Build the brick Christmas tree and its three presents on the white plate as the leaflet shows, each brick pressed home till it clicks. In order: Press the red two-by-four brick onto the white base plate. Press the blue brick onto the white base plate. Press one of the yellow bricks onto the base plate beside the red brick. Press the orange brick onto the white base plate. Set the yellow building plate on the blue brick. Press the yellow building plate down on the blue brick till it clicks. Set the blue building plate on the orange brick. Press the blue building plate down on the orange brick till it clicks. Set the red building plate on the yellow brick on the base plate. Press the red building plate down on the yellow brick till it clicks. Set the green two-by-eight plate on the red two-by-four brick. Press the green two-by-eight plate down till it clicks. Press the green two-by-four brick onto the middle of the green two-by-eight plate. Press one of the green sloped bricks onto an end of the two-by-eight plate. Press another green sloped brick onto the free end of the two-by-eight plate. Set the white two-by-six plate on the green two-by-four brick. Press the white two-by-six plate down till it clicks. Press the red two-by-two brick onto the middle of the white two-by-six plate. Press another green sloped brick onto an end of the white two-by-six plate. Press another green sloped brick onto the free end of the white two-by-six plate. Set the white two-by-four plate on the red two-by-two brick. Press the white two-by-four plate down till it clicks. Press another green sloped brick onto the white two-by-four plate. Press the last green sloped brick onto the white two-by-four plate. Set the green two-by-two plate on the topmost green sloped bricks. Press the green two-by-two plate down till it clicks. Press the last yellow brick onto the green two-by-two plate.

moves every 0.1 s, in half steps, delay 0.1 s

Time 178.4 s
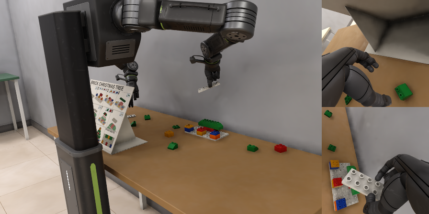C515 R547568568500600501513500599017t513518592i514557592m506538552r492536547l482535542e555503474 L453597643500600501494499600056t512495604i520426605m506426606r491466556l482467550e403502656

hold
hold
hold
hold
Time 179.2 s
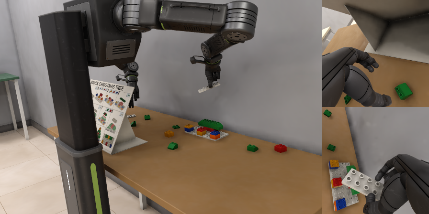C515 R548570570499600500515500599017t513518592i514557592m506538552r492536547l482535542e556504476 L454601643500600500493500600056t512495604i520426605m506426606r491466556l482467550e405504656

R500552544501524509500 L500592500500502500500
R501554547501530511500 L499568497500506500500
R502554545502532513500
R500554544502534513500
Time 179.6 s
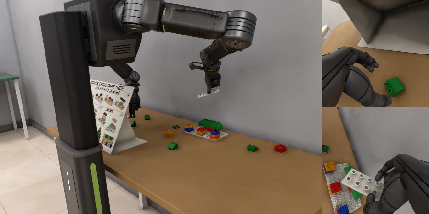C515 R548579577493600501529501596017t513518592i514557592m506538552r492536547l482535542e556511484 L454613643500600500494500600056t512495604i520426605m506426606r491466556l482467550e411512656

R500554542502536513500
R500556542504538514500 L499500497
R502558543504538514500
R502560543506538513500e482552547
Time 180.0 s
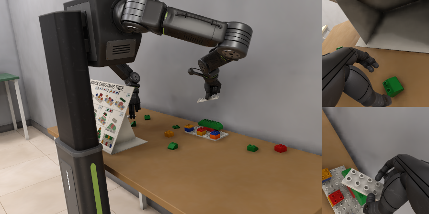C515 R548588584486599504546503589017t513518592i514557592m506538552r492536547l482535542e555519491 L454613643500600500494500600056t512495604i520426605m506426606r491466556l482467550e411512656

R501558540506538513500
R500560538506538513500
R500560536507536511500
R501562534507534511500
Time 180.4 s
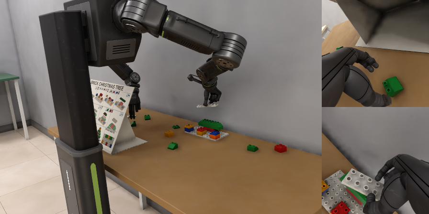C515 R548597591480597510563505578017t513518592i514557592m506538552r492536547l482535542e551527498 L454613643500600500494500600056t512495604i520426605m506426606r491466556l482467550e411512656

R502564530506530508500
R500564523506524506500
R501560517504518506500
R499544510
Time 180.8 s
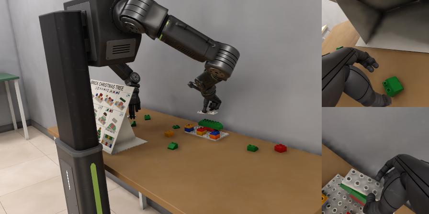C515 R548607595477596515573506568017t513518592i514557592m506538552r492536547l482535542e546535503 L454613643500600500494500600056t512495604i520426605m506426606r491466556l482467550e411512656

hold
hold
hold
hold
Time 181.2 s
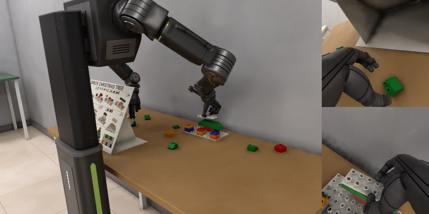C515 R548610596477596516574506567017t513518592i514557592m506538552r492536547l482535542e545537504 L454613643500600500494500600056t512495604i520426605m506426606r491466556l482467550e411512656

hold
R504504493504504499500
R510510491508508501500
R513514487511510499500
R513514487513510500500
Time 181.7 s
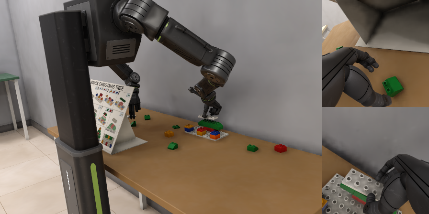C515 R550612596478595520576505565017t513518592i514557592m506538552r492536547l482535542e544538503 L454613643500600500494500600056t512495604i520426605m506426606r491466556l482467550e411512656

R510514491
R508512494
R505510497
R504508499
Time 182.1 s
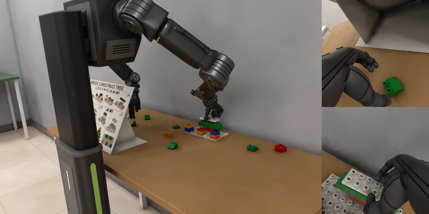C515 R551614595478595524578502563017t513518592i514557592m506538552r492536547l482535542e543540501 L454613643500600500494500600056t512495604i520426605m506426606r491466556l482467550e411512656

R504506499e503498510
R504506499
R503506499
R501506498
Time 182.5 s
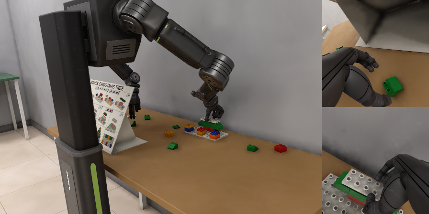C515 R552615595478595524578502562017t513518592i514557592m506538552r492536547l482535542e543540502 L454613643500600500494500600056t512495604i520426605m506426606r491466556l482467550e411512656

hold
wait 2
R499500497t499506498i502491496
R499498497t500502499i501497499
R499496497t500499500i500501500
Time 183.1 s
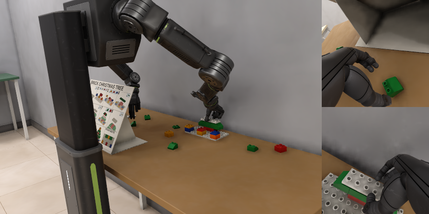C515 R552615595478595524578502562017t513518592i514557592m506538552r492536547l482535542e543540502 L454613643500600500494500600056t512495604i520426605m506426606r491466556l482467550e411512656

R498494499495500496500t499498500
R495488503472498476500t499497500i499502500
R492482506452496454500t500495500i499507500m500499502r500500501l500499501
R492478506453496457500t500496499i499507499m500499505r500497503l500498504
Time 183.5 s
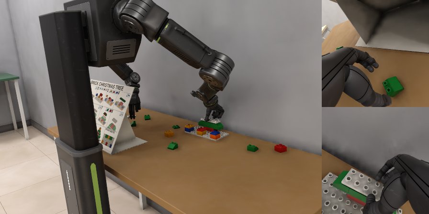C515 R552614595483597518578502563020t513516592i514558592m506538552r492536547l482535542e543540506 L454613643500600500494500600056t512495604i520426605m506426606r491466556l482467550e411512656

R494476504468498470500t500499499m500500506r500498505l500499503
Rt500501499m500500505r500499503l501498503
R499490497m500500505r500500502l501499504
Rm500499504r500500502
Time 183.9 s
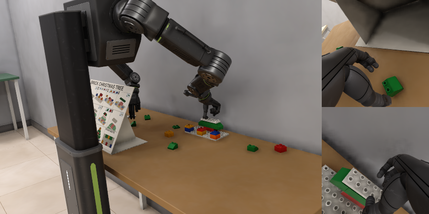C515 R551612596499600500577500564025t513514591i513565591m506537559r492534551l482533546e543539511 L454613643500600500494500600056t512495604i520426605m506426606r491466556l482467550e411512656

hold
Rr500500502
Rr500500502l500500501
Rt500502500i500497500r500500502
R499500497501498498500t501504500i501495500r500500502
